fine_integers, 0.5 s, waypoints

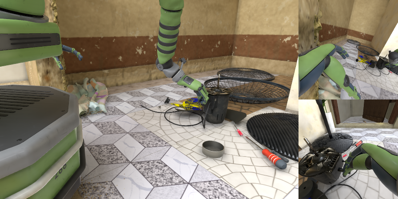R 591 -650 140, 42 -39 -82, -68 -74 1, 6, tips 16 30 146, 23 48 143, 6 53 143. L 569 -5 306, -1 -77 -64, -95 22 -24, 118, tips 15 27 141, 23 -110 144, 6 -110 144. Camera -340 -573 452, 93 17 -33, 18 -98 0
59069,-64982,14045,26087,-10151,8186,571,1551,2996,14624,2304,4849,14332,588,5284,14343,56865,-480,30631,14281,-20092,9260,11810,1511,2746,14094,2315,-11017,14383,612,-11026,14370

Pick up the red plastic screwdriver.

59045,-64944,14052,26098,-10158,8179,2215,1552,1999,14645,2374,6118,14326,603,6174,14330,56811,-496,30677,14281,-20088,9284,11810,1511,2746,14094,2315,-11017,14383,612,-11025,14371
